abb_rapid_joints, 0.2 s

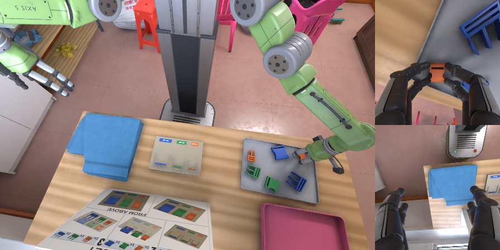R joints 32 -43 93 67 106 164 -16, 358 -368 297, 0 0 -100, 0 100 0, 126, tips 18 -74 147, 18 74 147, -18 74 147, -18 -74 147. L joints 57 13 30 33 27 -91 86, 334 594 20, 0 0 -100, 44 -90 0, 27, tips 18 21 146, 18 -22 146, -18 -22 146, -18 22 146. Torso joints 834. Base. Camera 603 161 733, -41 -10 -91, -21 98 -2
T_ROB_R: MoveAbsJ [31.8,-42.6,93.4,67.2,106.0,163.6,-15.8], vmax, fine, tool0;
T_ROB_R: g_MoveTo 126.1;
T_ROB_R: Set_thumb [18.4,-73.8,146.7];
T_ROB_R: Set_index [18.4,73.7,146.7];
T_ROB_R: Set_middle [-18.4,73.7,146.7];
T_ROB_R: Set_ring [-18.4,-73.7,146.7];
T_ROB_L: MoveAbsJ [57.3,13.4,30.2,32.9,26.8,-91.1,85.6], vmax, fine, tool0;
T_ROB_L: g_MoveTo 27.3;
T_ROB_L: Set_thumb [18.3,21.2,146.1];
T_ROB_L: Set_index [18.4,-22.1,145.9];
T_ROB_L: Set_middle [-18.4,-21.7,145.9];
T_ROB_L: Set_ring [-18.4,21.7,146.1];
Set_torso [833.7];
Set_base [0.0,0.0,0.0];

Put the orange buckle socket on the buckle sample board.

T_ROB_L: MoveAbsJ [57.1,11.1,33.3,34.3,28.0,-94.1,87.0], vmax, fine, tool0;
T_ROB_L: g_MoveTo 12.4;
T_ROB_L: Set_thumb [18.3,13.5,143.5];
T_ROB_L: Set_index [18.4,-10.8,142.3];
T_ROB_L: Set_middle [-18.4,-10.2,142.4];
T_ROB_L: Set_ring [-18.4,10.2,142.5];
Set_base [0.0,-0.1,0.0];
